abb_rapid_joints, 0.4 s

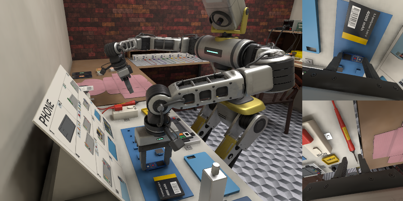R joints 93 30 -93 75 -71 102 -127, 465 -157 87, -34 4 -94, -11 -99 0, 33. L joints 95 44 -108 66 105 -77 -76, 546 309 23, -1 -10 -99, 99 -10 0, 61. Torso joints 318. Base. Camera 743 719 409, -38 -84 -39, -91 41 0
T_ROB_R: MoveAbsJ [93.1,30.0,-92.9,74.9,-71.3,101.8,-127.4], vmax, fine, tool0;
T_ROB_R: g_MoveTo 33.0;
T_ROB_L: MoveAbsJ [95.0,43.6,-107.9,66.4,105.1,-77.0,-76.0], vmax, fine, tool0;
T_ROB_L: g_MoveTo 61.4;
Set_torso [318.2];
Set_base [0.0,0.0,0.0];

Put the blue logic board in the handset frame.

T_ROB_R: MoveAbsJ [93.0,30.0,-93.0,74.9,-71.4,101.7,-127.4], vmax, fine, tool0;
T_ROB_L: MoveAbsJ [97.3,44.3,-108.5,68.7,105.6,-78.1,-74.4], vmax, fine, tool0;
T_ROB_L: g_MoveTo 59.3;
Set_torso [319.6];
Set_base [-0.2,0.0,0.0];
